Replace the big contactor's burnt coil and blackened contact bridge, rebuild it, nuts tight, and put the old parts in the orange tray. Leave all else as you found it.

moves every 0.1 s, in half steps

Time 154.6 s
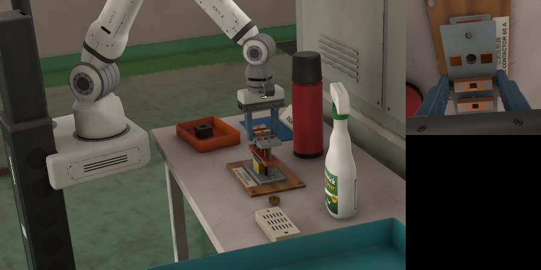C521 R526660660500600500403500474056e462539687

R498502501
R497506499
R499510498
R500510500
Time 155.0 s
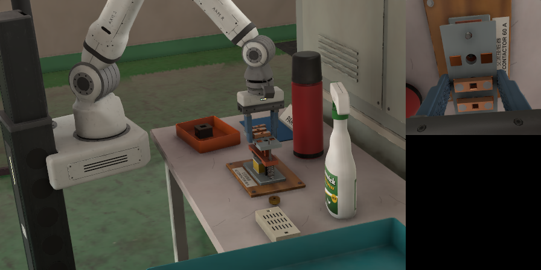C521 R526661660500600500403500474056e462540687

R500510500
R500510500
R500510500
R500510500
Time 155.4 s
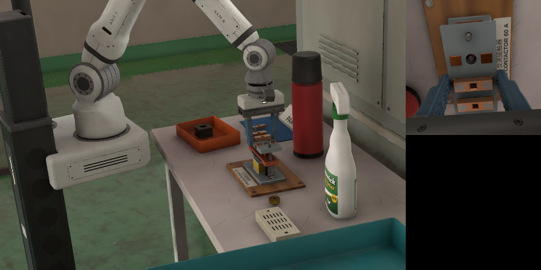C521 R526663660500600500403500474056e464541686

R500510500
R500510500
R500510500
R500510500
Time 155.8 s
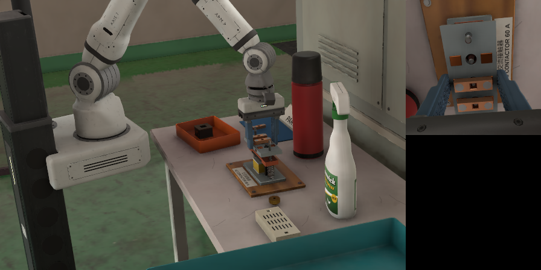C521 R526666660500600500403500474056e465541686

R500510500
R500510500
R498510501
R498510501
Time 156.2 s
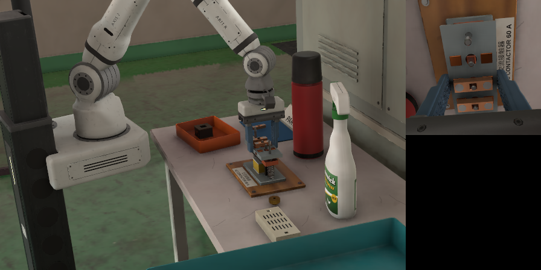C521 R526668660500600500403500474056e466542685

R500508500
hold
hold
R500500500
hold
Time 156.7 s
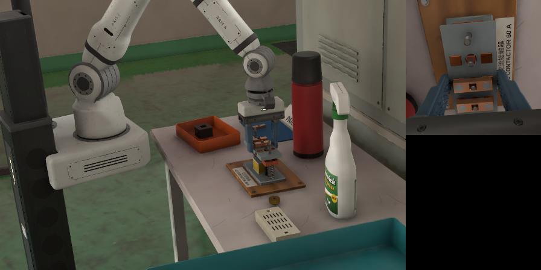C521 R526668660500600500403500474056e466542685

hold
hold
R500500500500500500510
R500500500500500500509
hold
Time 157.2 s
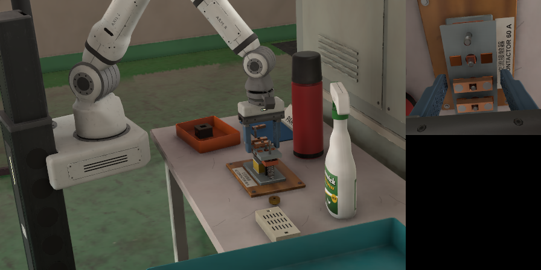C521 R526668660500600500403500474066e466542685

hold
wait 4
R500484500
R500462500
R500428500
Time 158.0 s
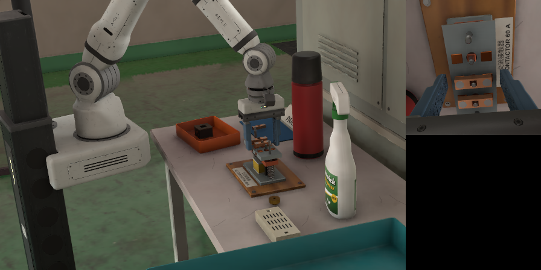C521 R526665660500600500403500474065e465541686

R501400502
R501386511
R501388527500498500500
R503402551500496500500
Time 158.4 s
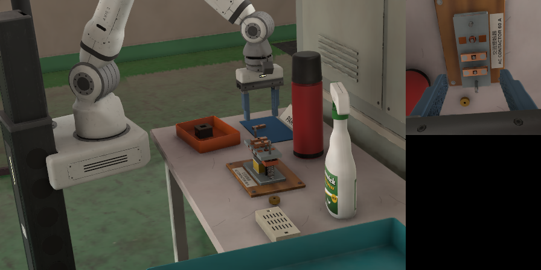C521 R526643662500600500404500474065e454534691

R505416575500496500500
R505442596500496500500
R505464609500496500500
R505486613501496502500
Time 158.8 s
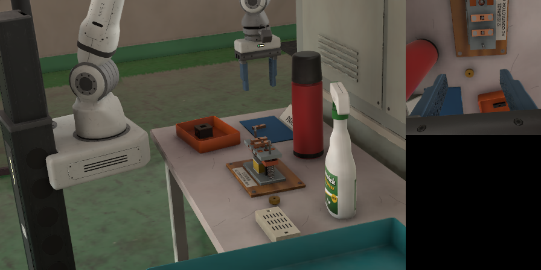C521 R527630680501600499404500471065e446530700

R506502615501496502500
R506516615
R508526614502496499500
R506536611502496499500
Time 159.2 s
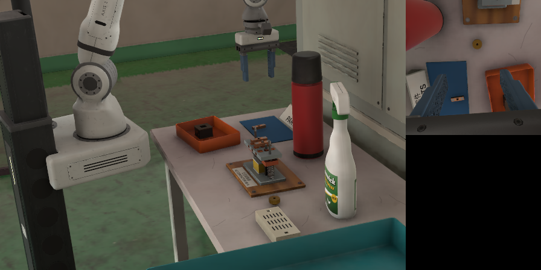C521 R528632704500600499405500468065e446530707

R505544609502496499500
R506552606500496500500
R506558602500496500500
R506566597502496499500
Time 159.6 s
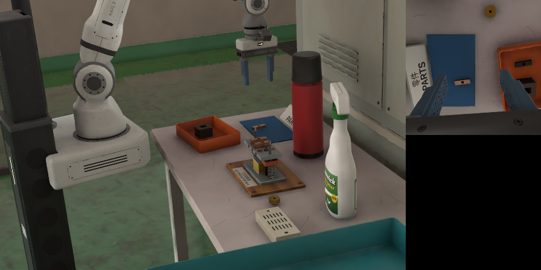C521 R529643726500600499406500466065e453533714

R504572591502496499500
R505582584502496499500
R505588575502496499500
R504596562502496499500
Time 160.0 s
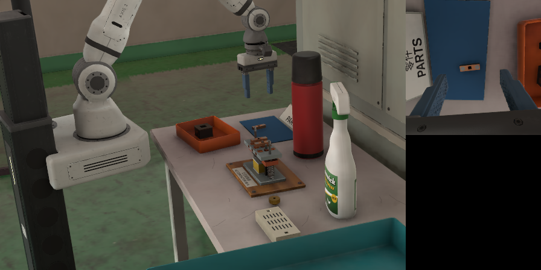C521 R530659743500600500407500463065e463539723

R501596547500496500500
R500582530
R501558513
R499530503502498499500
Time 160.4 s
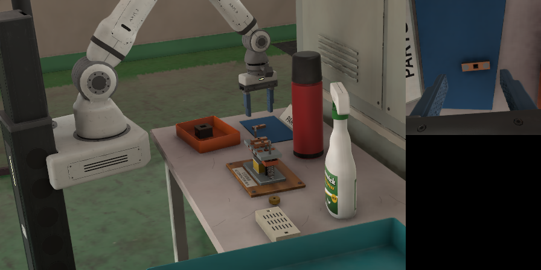C521 R531676750500600499408500461065e473547729

hold
hold
hold
hold
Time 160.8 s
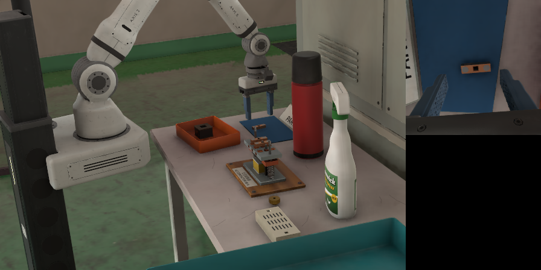C521 R530677750500600500408500461065e474547730

R499510498500500500489
R496522497
R495532496
R496534497
